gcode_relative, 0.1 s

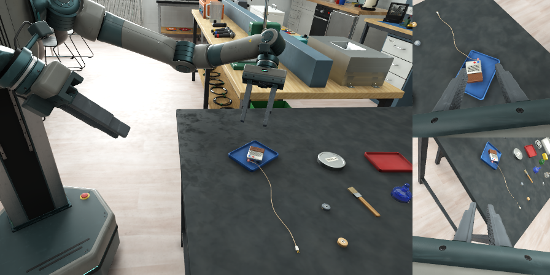R 618 154 211, 21 67 -71, 88 19 44, 22. L 634 571 107, 36 -58 -74, -85 -53 0, 57. Camera 1070 -23 498, -62 57 -54, 65 76 5

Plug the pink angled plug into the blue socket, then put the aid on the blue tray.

T2 G91 G1 X-7.8 Y-4.0 Z10.6 A0.0 B0.2 C0.1 S57.0
